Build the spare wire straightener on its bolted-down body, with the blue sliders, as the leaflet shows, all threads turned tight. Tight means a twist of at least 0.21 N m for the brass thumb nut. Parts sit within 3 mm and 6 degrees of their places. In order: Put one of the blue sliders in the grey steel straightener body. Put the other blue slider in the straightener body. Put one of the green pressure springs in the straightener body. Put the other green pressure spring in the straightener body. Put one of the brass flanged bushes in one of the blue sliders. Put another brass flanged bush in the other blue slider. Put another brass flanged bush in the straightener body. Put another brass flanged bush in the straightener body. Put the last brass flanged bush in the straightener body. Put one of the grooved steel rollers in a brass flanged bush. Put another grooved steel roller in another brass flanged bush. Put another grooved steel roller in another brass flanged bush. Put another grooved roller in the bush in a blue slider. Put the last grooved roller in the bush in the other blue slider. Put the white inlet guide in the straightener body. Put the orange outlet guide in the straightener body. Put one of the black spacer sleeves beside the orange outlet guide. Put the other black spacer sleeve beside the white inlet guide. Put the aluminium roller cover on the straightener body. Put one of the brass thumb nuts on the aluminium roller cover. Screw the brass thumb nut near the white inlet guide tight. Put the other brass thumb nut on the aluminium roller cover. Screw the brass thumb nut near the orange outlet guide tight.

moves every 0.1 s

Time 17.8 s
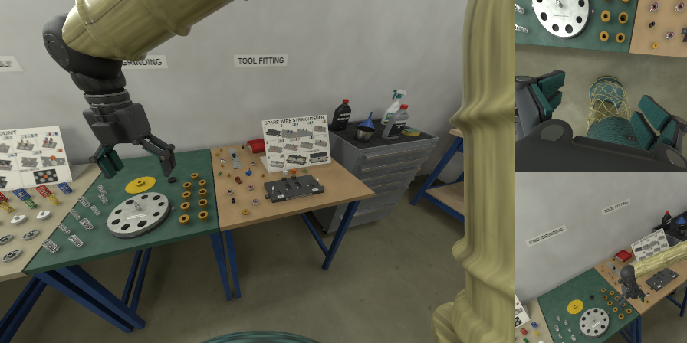C535 R434559332500600500600500506112e545469302 E497535

hold
R500499500
R500495500e500495500
R500489500e500489500
R500485500e500484500
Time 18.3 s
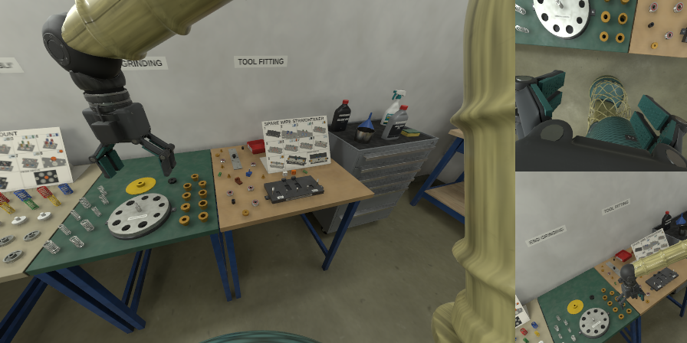C535 R434559333500600500600500506112e545468301 E497535

R500481500e500481500
R500477500e500479500
R500473500e501478499
R500476500e500479499
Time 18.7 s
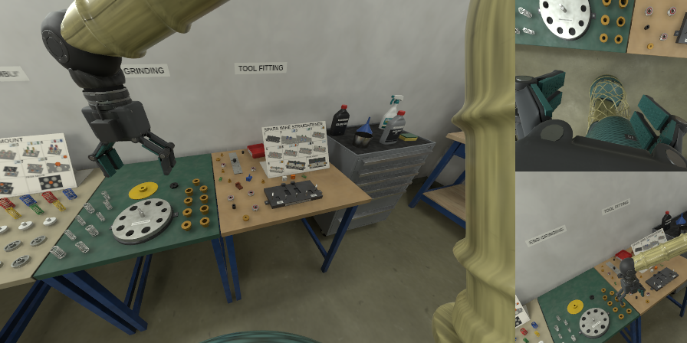C535 R434558333500600500600500506112e546467301 E497535

R500480499e499480500
R499481500e499480500
R499479500e500480500
R500480500e500480500
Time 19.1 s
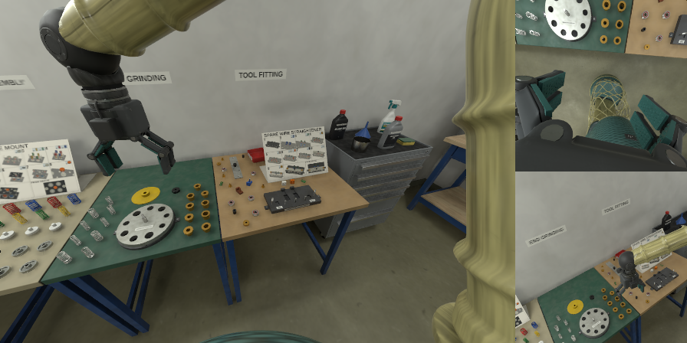C535 R433558333500600500600500506112e546468301 E497535

R501480500e500480500
R500481500e500480500
R500480500e500480500
R500481499e500480500
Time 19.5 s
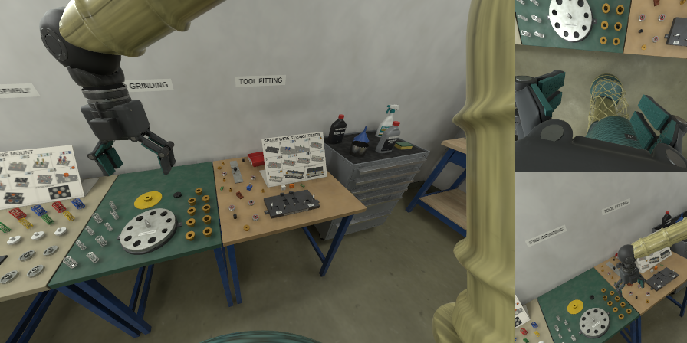C535 R434558333500600500600500506112e546468301 E497535

R500479499e500480500
R500478500e500480500
R500481500e500480500
R500482500e499480500
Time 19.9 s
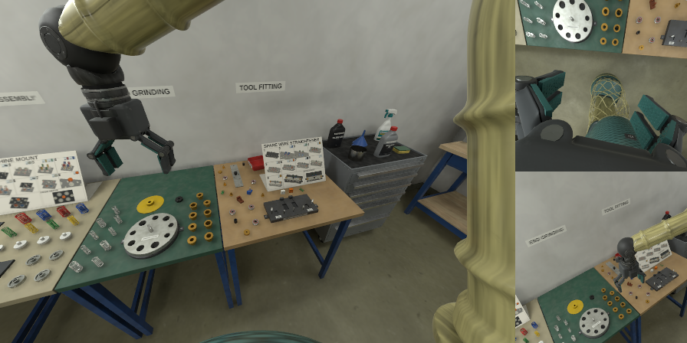C535 R434558333500600500600500506112e546468301 E497535

R499480500e500480500
R499479500e500480500
R500480500e500480500
R500480500e500480500
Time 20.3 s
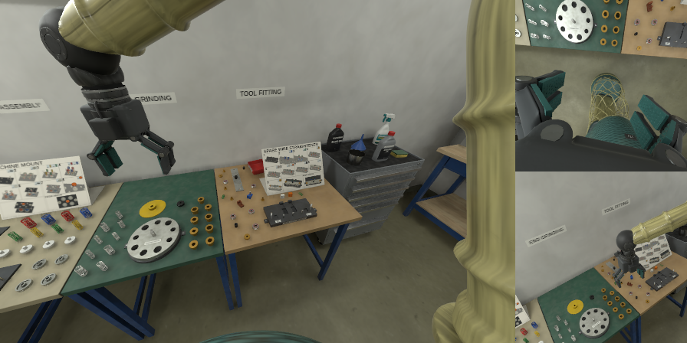C535 R433558333500600500600500506112e545468301 E497535

R500480500e500480500
R500481500e500480501
R500485499e500481502
R500489500e499484502
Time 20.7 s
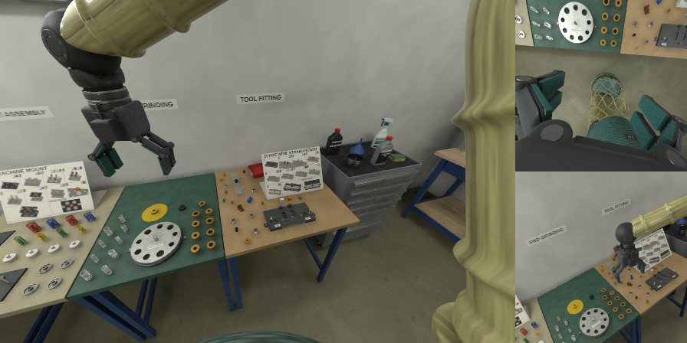C535 R434559333500600500600500506112e545468301 E497535

R500494500e499491501
hold
hold
hold
hold
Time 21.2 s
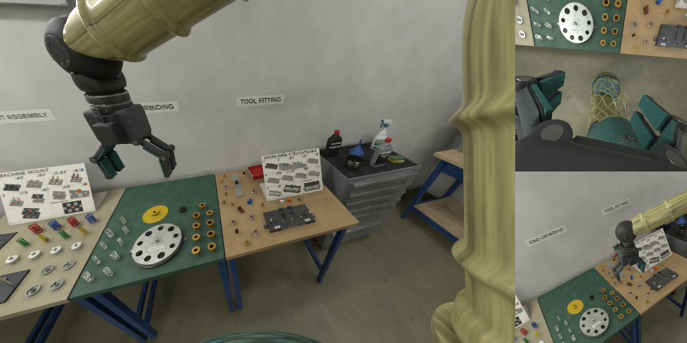C535 R434560333500600500600500506112e545469302 E497535

hold
B500500498
B501500489
R500499500 B503500476
B504500463
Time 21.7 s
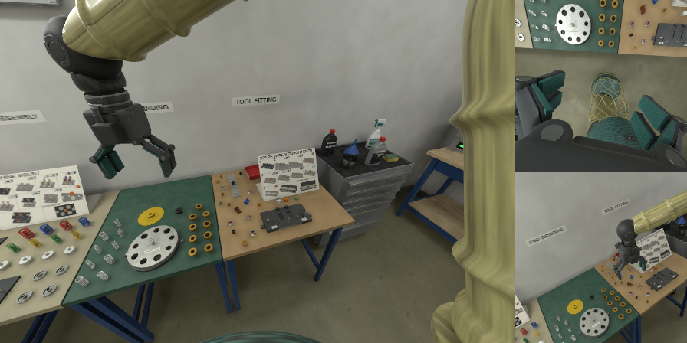C535 R434560333500600500600500506112e546469302 E497535

R502499501 B504500452
B506500442
R501500499 B507500435
R501500501 B507500429
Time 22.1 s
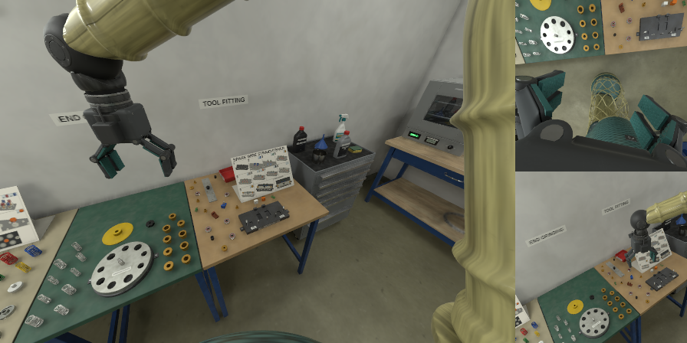C535 R434559333500600500600500506112e548469301 E497535

B507499426
B507499426
B507499428
B507500433
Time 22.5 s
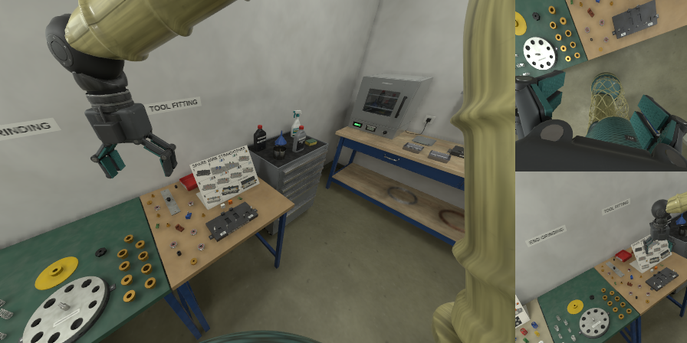C535 R434560333500600500600500506112e545469302 E497535

R499500499 B507500439
B506500448
B504500458
R499500499 B503500470
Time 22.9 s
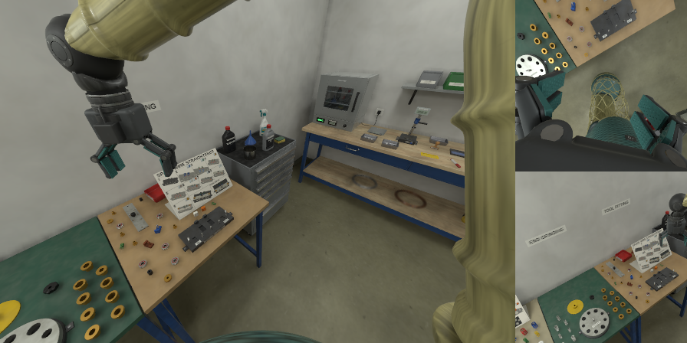C535 R434560333500600500600500506112e547469301 E497535

B502500484
R497500499 B502500495
B509500500
B519500501
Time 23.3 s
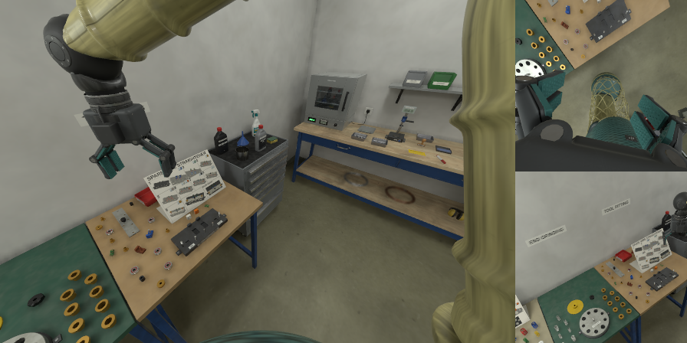C535 R433559333500600500600500506112e545469303 E497535

B529500500
B538500500
B546500500
B553500500
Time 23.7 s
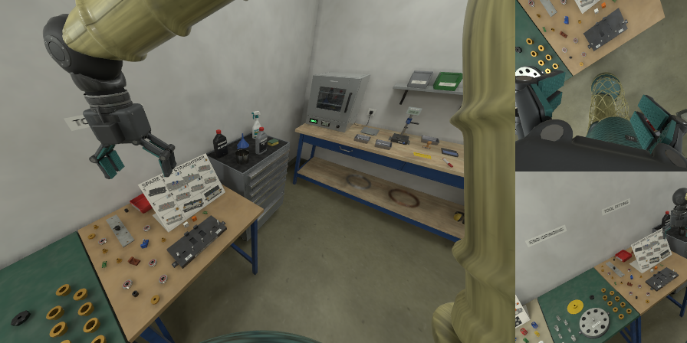C535 R433560333500600500600500506112e545468302 E497535

B558500499
B561500499
B563500499
B562500500
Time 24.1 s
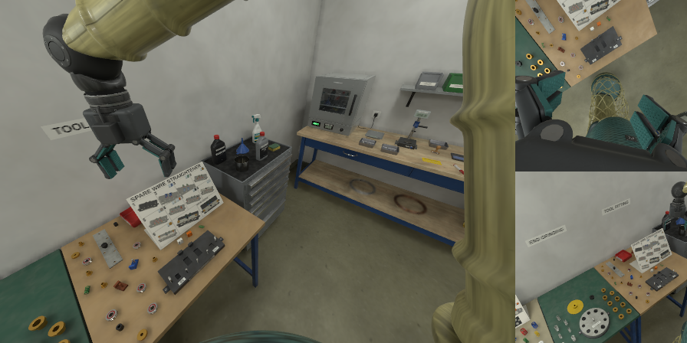C535 R433560333500600500600500506112e545468301 E497535

B559500500
B554500500
B548500499
B540500499
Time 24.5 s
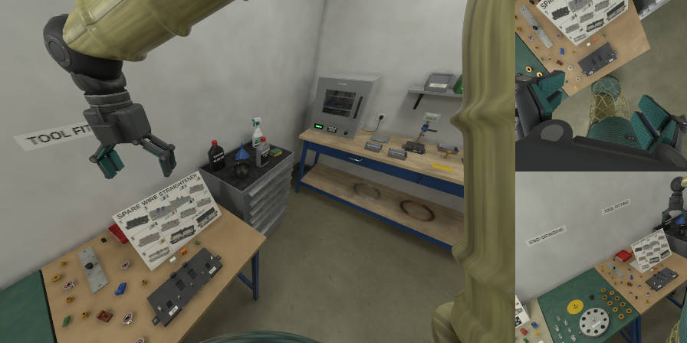C535 R434560333500600500600500506112e545469301 E497535

B531500500
B521500500
B511500500
B503500503
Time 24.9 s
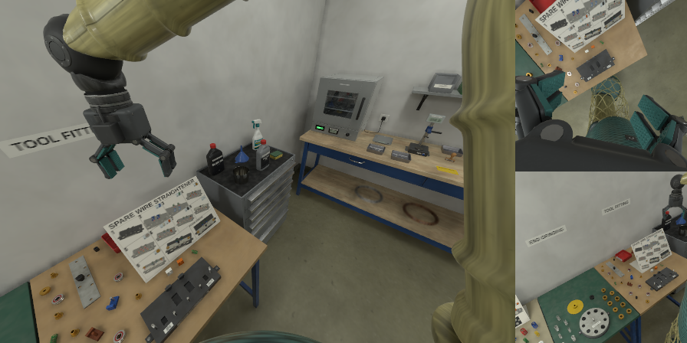C535 R434560332500600500600500506112e545469301 E497535

B501500510
B501500519
B502500528
R498501501 B503500537
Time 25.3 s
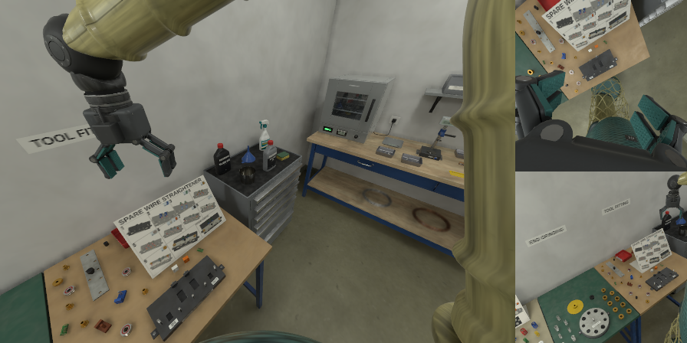C535 R433560333500600500600500506112e545469302 E497535

B504500544
B505500551
B505500558
B506500564
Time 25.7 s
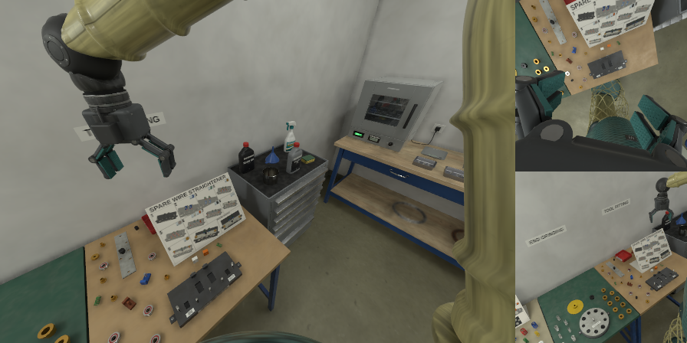C535 R433559332500600500600500506112e545468302 E497535

R498500500 B507500570
R498500500 B508501574
B508501577
B508501579
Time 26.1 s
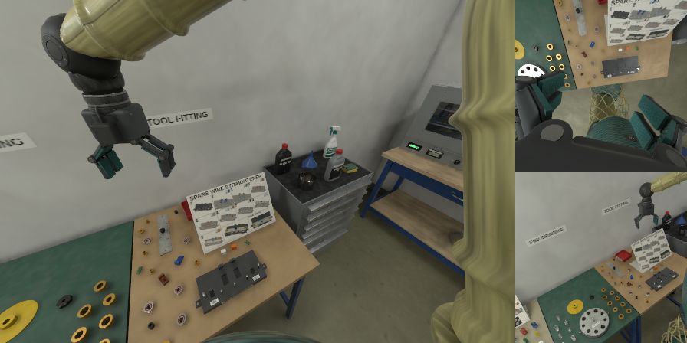C535 R433560332500600500600500506112e545468301 E497535

B508501581
B508501581
B508501579
B508501578
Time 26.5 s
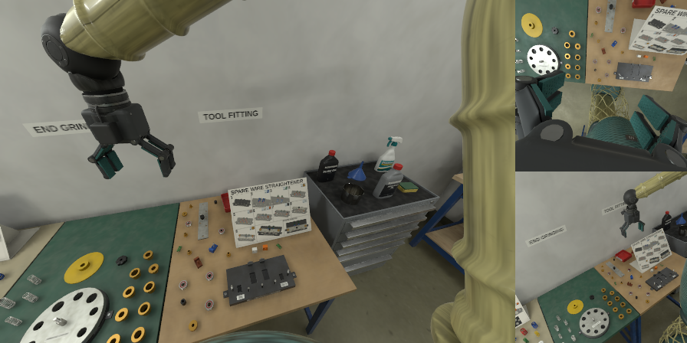C535 R433560332500600500600500506112e545468301 E497535

B508501575
B507501571
B506501567
B506501562
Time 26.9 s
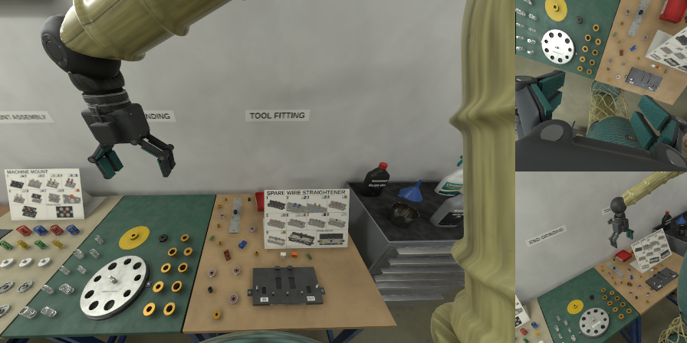C535 R433560332500600500600500506112e545468301 E497535

B506501555
B505501548
R501500500 B504500541
B503500533
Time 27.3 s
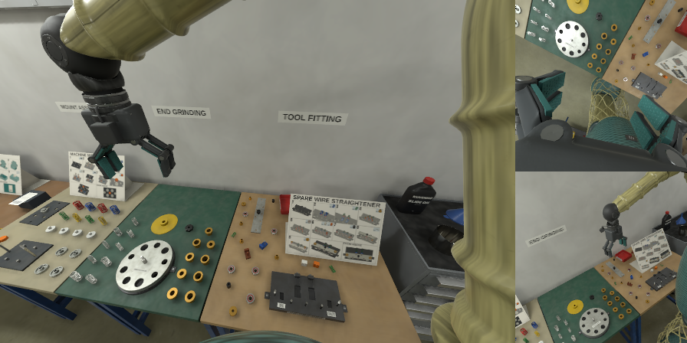C535 R433560332500600500600500506112e545468301 E497535

R501499499 B502500524
B501500515
R502500501 B501500507
hold
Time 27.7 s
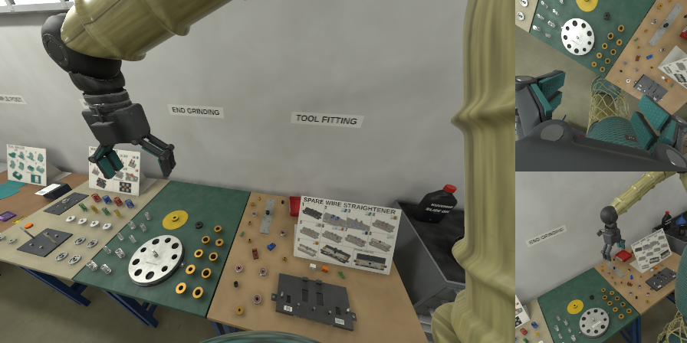C535 R433560333500600500600500506112e545468301 E497535

R501500500
hold
hold
hold
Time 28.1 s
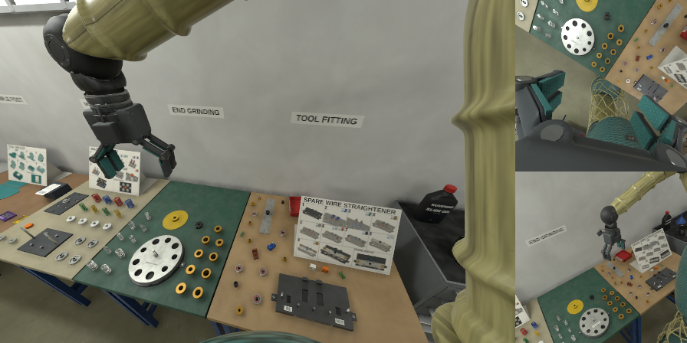C535 R434560333500600500600500506112e545468301 E497535

hold
E499500
E485500
E463501
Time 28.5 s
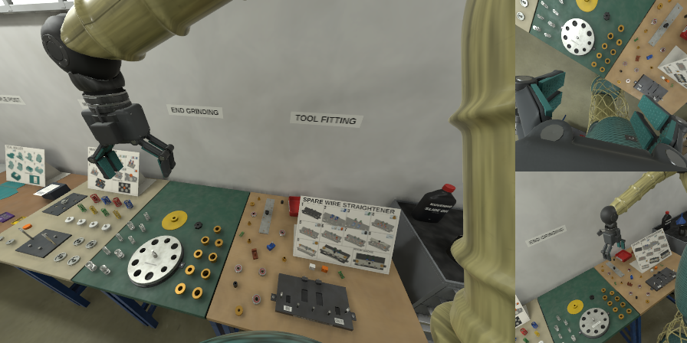C535 R432560332500600500600500507112e544468302 E496535

E445502
E447502
hold
hold
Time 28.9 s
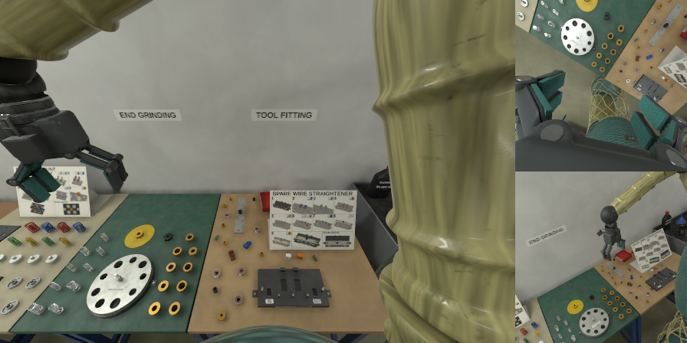C535 R412559315500600500596500528112e528468310 E484536

hold
hold
hold
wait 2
R502504501500498500500
